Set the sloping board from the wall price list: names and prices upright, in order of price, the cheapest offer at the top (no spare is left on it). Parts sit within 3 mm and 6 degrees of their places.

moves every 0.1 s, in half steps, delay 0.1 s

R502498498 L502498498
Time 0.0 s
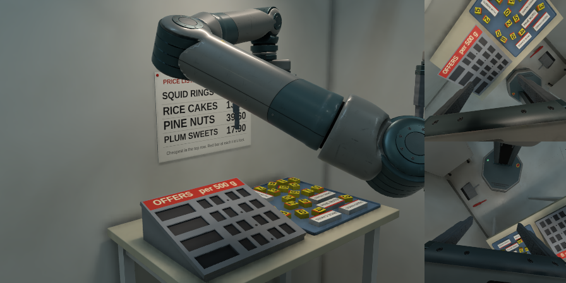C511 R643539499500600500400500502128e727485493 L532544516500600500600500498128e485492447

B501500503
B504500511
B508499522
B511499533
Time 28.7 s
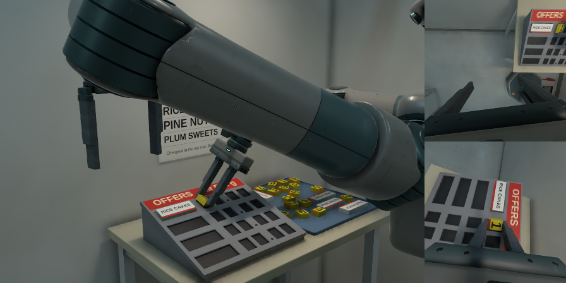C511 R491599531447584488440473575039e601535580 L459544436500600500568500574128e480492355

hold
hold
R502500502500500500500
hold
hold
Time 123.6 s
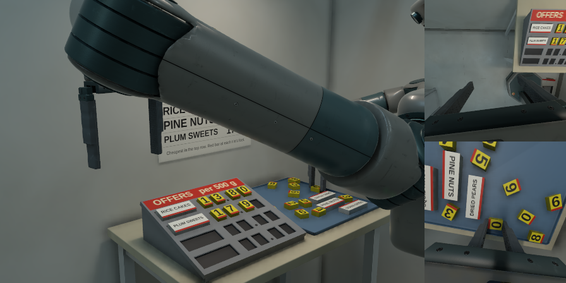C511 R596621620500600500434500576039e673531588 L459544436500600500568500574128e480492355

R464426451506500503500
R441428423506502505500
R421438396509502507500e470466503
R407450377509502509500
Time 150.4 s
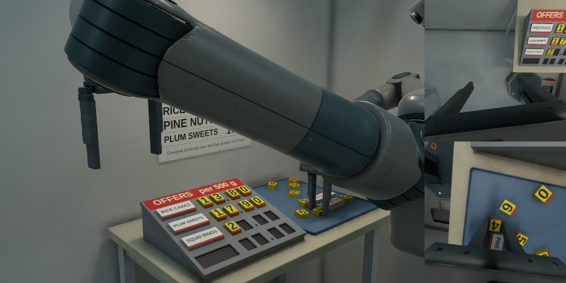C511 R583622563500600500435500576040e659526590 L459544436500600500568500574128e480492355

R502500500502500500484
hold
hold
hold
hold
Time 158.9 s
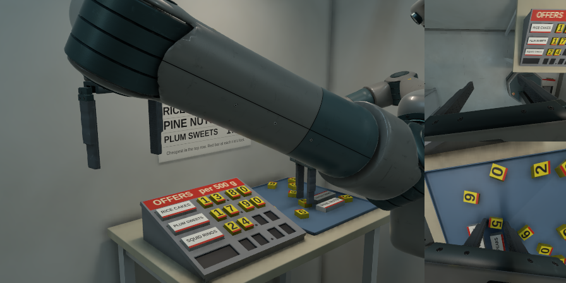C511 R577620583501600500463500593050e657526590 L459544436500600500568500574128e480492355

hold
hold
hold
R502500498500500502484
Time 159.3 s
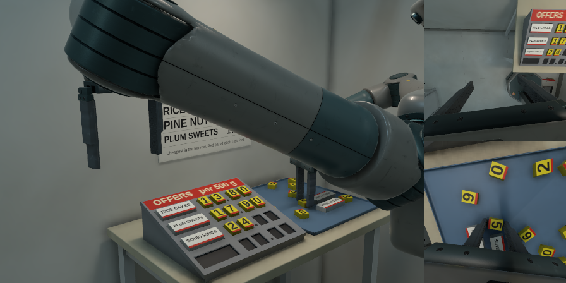C511 R577622583501600500463500593050e657526590 L459544436500600500568500574128e480492355

hold
hold
R502498500
R502498500500500500494
R502488500
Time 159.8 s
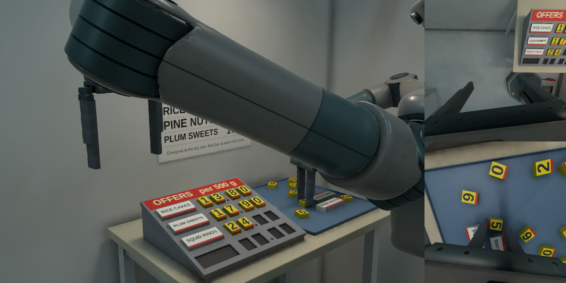C511 R577622583500600500463500593039e657526590 L459544436500600500568500574128e480492355

R500472498
R495450488
R486432475504496502500
R470426450506492503500
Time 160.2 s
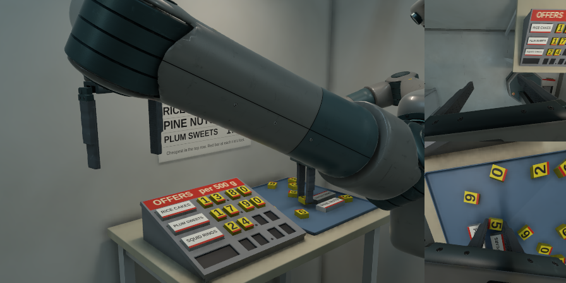C511 R576616582500600501463499593039e658524590 L459544436500600500568500574128e480492355

R451428422509488507500e453456496
R437436399511486507500e427452494
R428448386513486509500e407454492
R424458380513486509500e391458487
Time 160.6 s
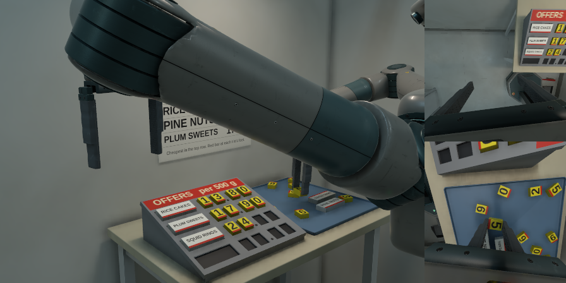C511 R569607571496600505458493590039e652519590 L459544436500600500568500574128e480492355

R423466376513484509500e380462482
R423470374513484509500e371464475
R423472374513484509500e363466465
R421474374513486509500e356468456
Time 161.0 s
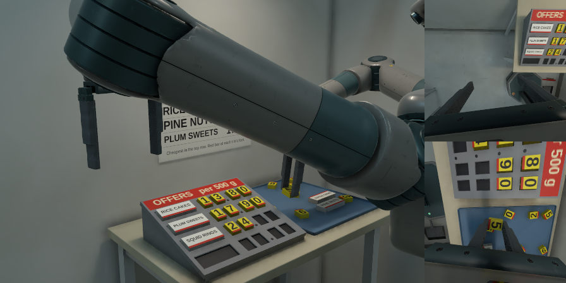C511 R555601550491599514450484585039e629511586 L459544436500600500568500574128e480492355

R421476374513486509500e353468446
R422486378513484509500e352474436
R420498382515484509500e352486430
R428520404513486507500e368500433
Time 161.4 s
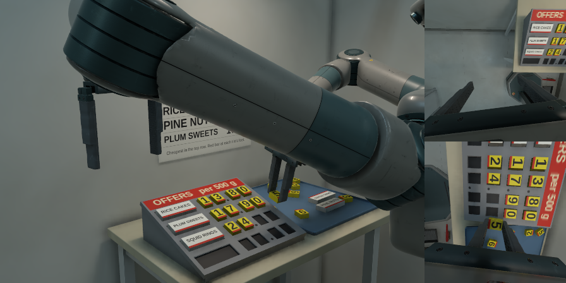C511 R542598531485597520445475579039e606506577 L459544436500600500568500574128e480492355

R440542435510488505500e395522449
R459550465506492505500
R475546490
R488534499
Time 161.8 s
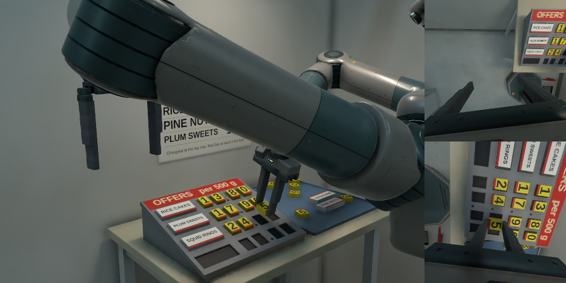C511 R533605523482595524441470575039e592509570 L459544436500600500568500574128e480492355

R496518502
hold
hold
hold
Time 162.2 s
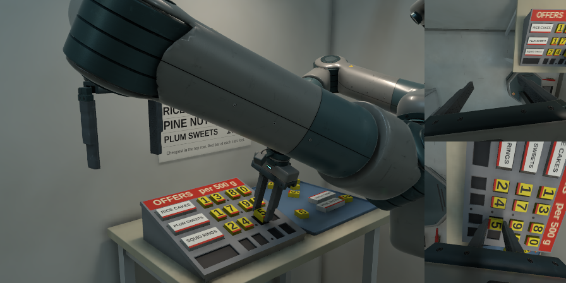C511 R532608523481595524441469575039e591511571 L459544436500600500568500573128e480492355

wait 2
R500500500
R498502500
R496506502
R498510504
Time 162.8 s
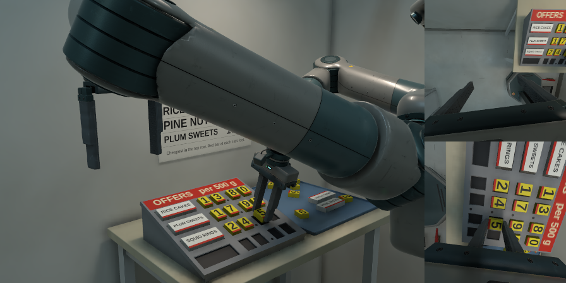C511 R532608523481595524441469575039e591512571 L459544436500600500568500574128e480492355

R498512504
R500512504
R500512504
hold
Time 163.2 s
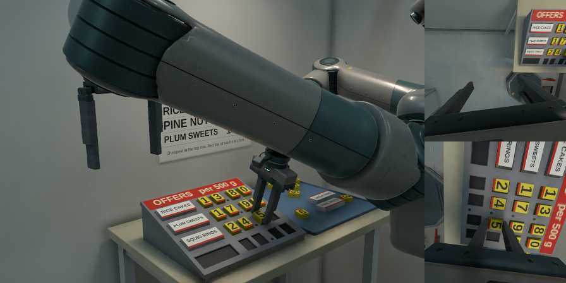C511 R532610524481595524441469575039e591513571 L459544436500600500568500574128e480492355

hold
hold
R502500500500498502500
hold
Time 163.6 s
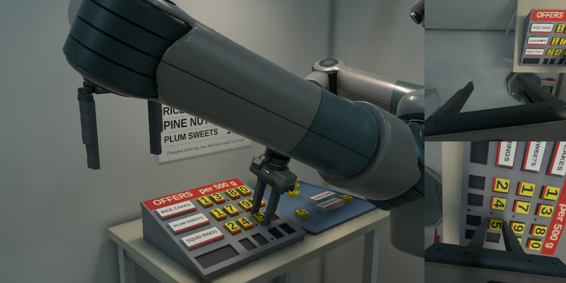C511 R531611524481595524441469575039e591514571 L459544436500600500568500574128e480492355

R502500500500500500510
R502500500500500500508
hold
R502498500
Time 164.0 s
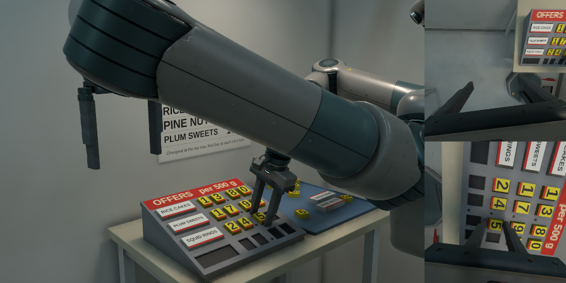C511 R531611524481595524441469575047e591514571 L459544436500600500568500574128e480492355

R504494500
R506480501
R511464507500498500500
R516450527500490496500
R524440552499480492500
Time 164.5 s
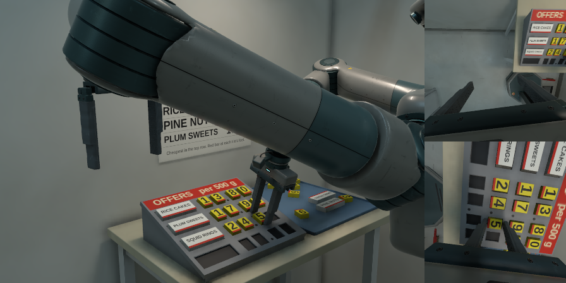C511 R532609524481595524441469575047e592513571 L459544436500600500568500574128e480492355

R531436578499466486500e592458538
R534436597496456482500e608464543
R535440607496448480500e612474543
R534444614496444480500e608486539
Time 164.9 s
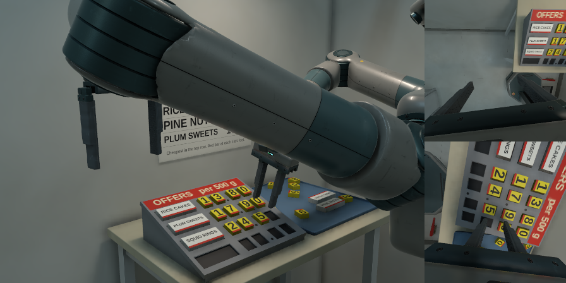C511 R536599536484597520426474563047e609505578 L459544436500600500568500574128e480492355

R536454617494444480500e601498536
R534470620494442480500
R534502616495442482500
R533536606495442482500
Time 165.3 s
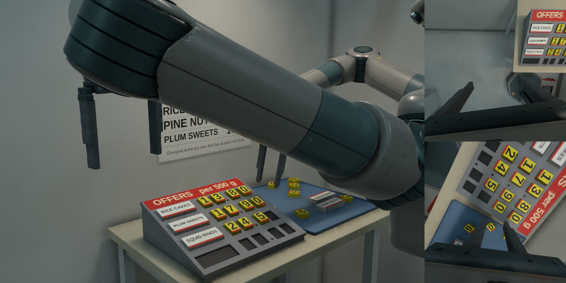C511 R541592555489599513409485538047e624506583 L459544436500600500568500574128e480492355

R527574582493442485500
R521598554493442485500
R514606529491442487500e487566511
R509598511491444489500
